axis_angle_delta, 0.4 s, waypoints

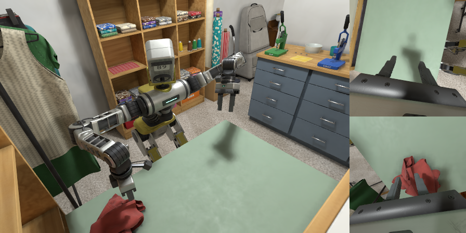R 429 -439 902, -8 2 -100, 97 -22 -8, 36. L 401 109 1005, 31 -40 -86, -94 1 -34, 60. Base. Camera 895 -536 1523, -67 47 -57, 61 79 -7

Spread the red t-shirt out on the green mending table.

right position: -1.0 -0.8 -1.4; rotation: 0.17 0.83 -0.53 1.9
left position: -0.8 0.1 0.5; rotation: -0.91 -0.25 -0.33 1.5
